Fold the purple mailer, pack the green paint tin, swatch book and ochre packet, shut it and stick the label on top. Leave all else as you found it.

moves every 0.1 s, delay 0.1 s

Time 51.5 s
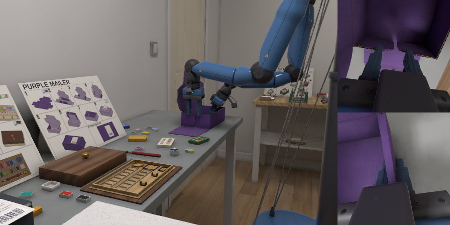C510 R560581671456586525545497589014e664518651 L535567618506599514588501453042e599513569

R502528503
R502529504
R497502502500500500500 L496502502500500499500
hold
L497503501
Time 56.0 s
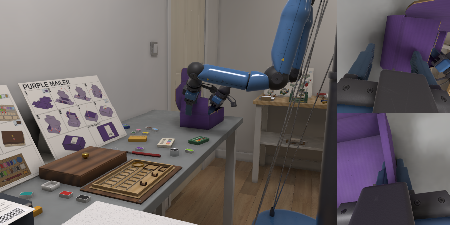C510 R559581671457587523544498590014e663518652 L529557614493577563536443574070e610517557

L504517528503494509496
L506523522499493511500
L505524516494494513488
L504523511489497513500
L503523506484499511476
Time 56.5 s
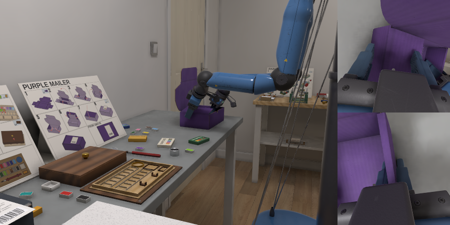C510 R559581671457587523545498589014e663518652 L531568627471576559539453579063e619518556

L503523504481500509500
L504525505481501508490
L502520503483501507490
L502515502486500505490
L500510499489500504490
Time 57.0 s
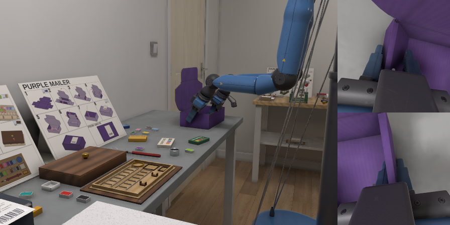C510 R560581672457587524545498589014e663518651 L530575626454584530544492589035e618518559

L500507499491500503490
L499505497492500502490
L498504495493499502490
R497504499 L496503493493498502490
L495504491494498501490
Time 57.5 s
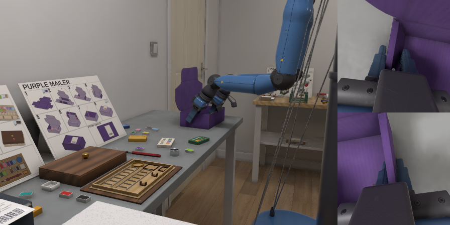C510 R560581672457587523545498589014e663518652 L530576625450584522546504589028e618518559

L495505491494498501490
L496506494494498501490
L497506495496498500490
L498507496497498499490
L498509497
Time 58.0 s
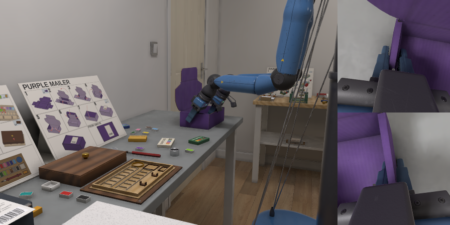C510 R559581671457587524545498589014e663518652 L529575623451584523545502589017e618518559

L498511497
L498514497496499500500
L498517497
L498519497
L499520497
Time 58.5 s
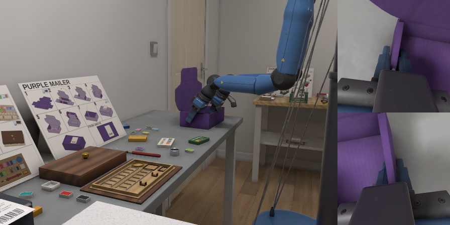C510 R559581671457587523545498589014e663518652 L529577623451584523546503589016e618518559

L499520497
L499518498
L499516498
hold
L499511498
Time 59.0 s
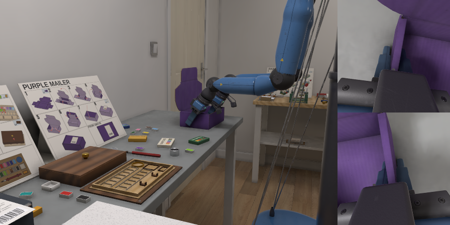C510 R559581671457587524545498589014e663518652 L528579623452585522546503589016e617518560

L499506498
L500505498
hold
hold
L500503499498500501490
L500501499
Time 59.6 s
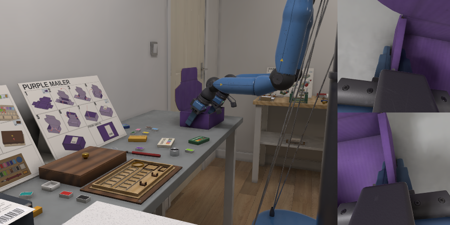C510 R559581671457587524545498589014e663518652 L529579623452585522546503589015e617518559

L500500499498501501500
hold
L500502500
L500504500497500501493
L500506499497500501493
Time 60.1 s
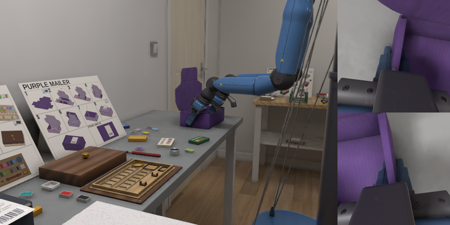C510 R559581671457587523544498590014e663518651 L529579622452585523546502589013e618518559

L500508499497500502497
L500511499
L500513499
L499514499
L500513500498500501500
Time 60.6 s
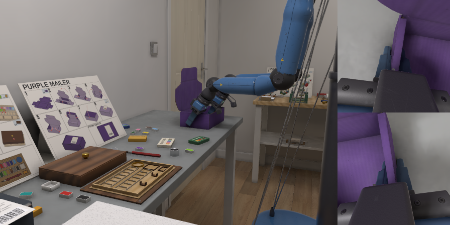C510 R559581671457587523544498590014e663518652 L529580622452585522546503589015e617518559

hold
L500514499498499501503
hold
hold
L499512500
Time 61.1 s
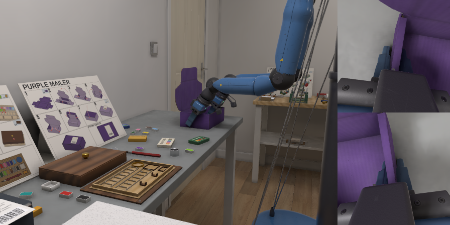C510 R559581671457587523544498590014e663518652 L529580622453586521547504588017e617518560

L499511500
L499506500
L499502500
L499501500
hold
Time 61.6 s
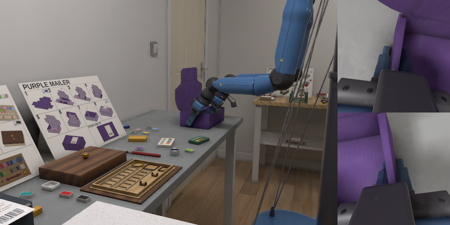C510 R559581671457587523545498590014e663518651 L529580622453585521547504588017e617518559

hold
hold
R500503501502500501522 L500502500499500500519
R500501501 L501501500
R501498500 L502498500
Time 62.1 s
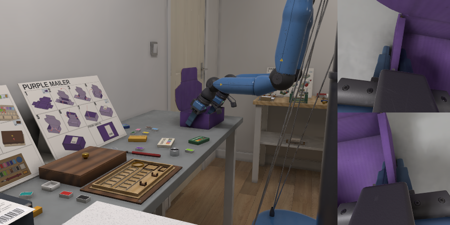C510 R559581671457587524545498590014e664518651 L529580622452585520547505588026e617518559

R503492499 L503492498
R508478496 L507477495
R512462493 L513463493
R516457491 L515457492
R515459492 L515459489500498499528
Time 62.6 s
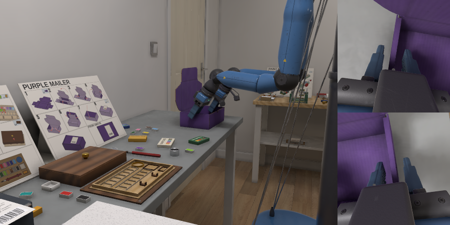C510 R564566669456586525544497590036e670519651 L534565620452585520546505588036e622518555

R508475496 L511475478502488496500
R502493499 L506492466504477493500
L505498460504472492500
L506498459504471492500
L507499460503470493500
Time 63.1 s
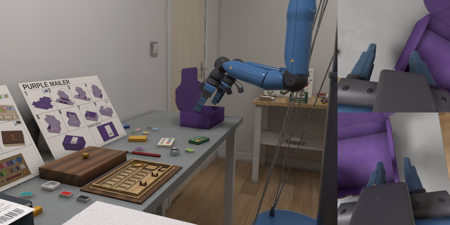C510 R566560668456586525544497590036e672519651 L539558602456590508508495600064e628518551

L507498461503470493500
L507498462503471494500
L507498463502471495500
L506499464501470495500
L506498464501470496500
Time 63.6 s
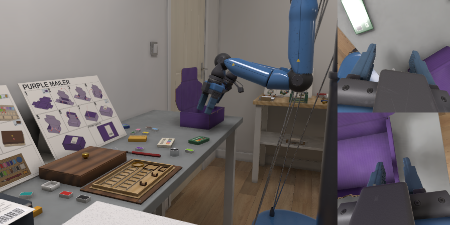C510 R567560668456586525544497590036e672519651 L543557581467594491452492588064e631518550

L507498465501471496500
L506500467501473496500
L497514472500483496500
L488529478498493496500
L484535480498498496500
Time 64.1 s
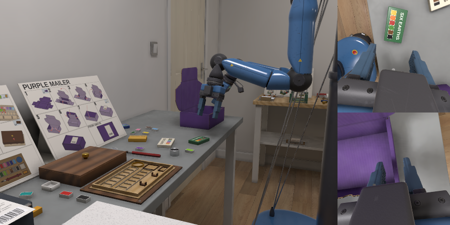C510 R567560668456586525545497590036e672519651 L543563564480596481422497562064e629518551

L485533481498500496500
L491520489
L497506497
R501499500
hold
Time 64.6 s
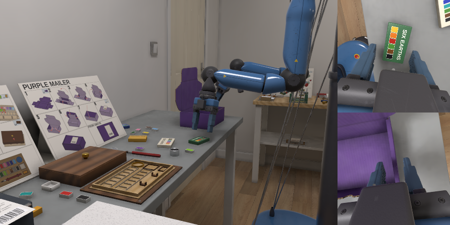C510 R566560668456586525545497589036e672519651 L539572559484596479422501562064e626519552

hold
hold
L500499500
L501498499
L502498499
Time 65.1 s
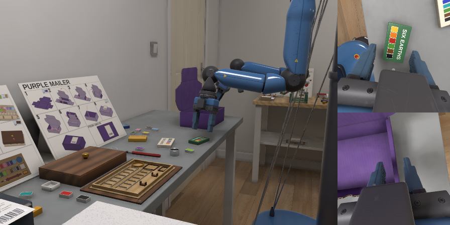C510 R566560668456586525545497589036e672519651 L539572559484596479422500562064e626519552

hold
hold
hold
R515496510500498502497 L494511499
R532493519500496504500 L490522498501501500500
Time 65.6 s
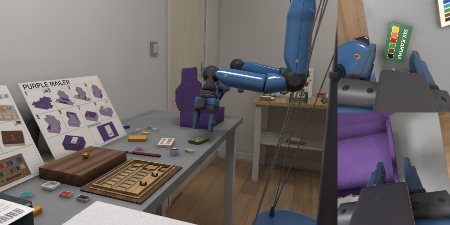C510 R569559669455586524543497590036e675518651 L538574559484596479422501562064e625519553

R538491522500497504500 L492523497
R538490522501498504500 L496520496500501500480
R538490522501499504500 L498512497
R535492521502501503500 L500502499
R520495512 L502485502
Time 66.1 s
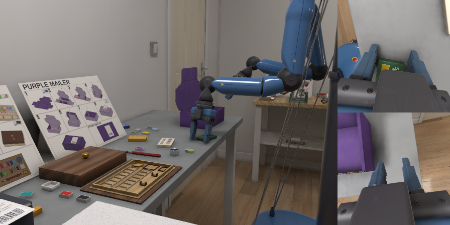C510 R590554682448582523540500591033e696514642 L536582557484597480423500564045e623519553

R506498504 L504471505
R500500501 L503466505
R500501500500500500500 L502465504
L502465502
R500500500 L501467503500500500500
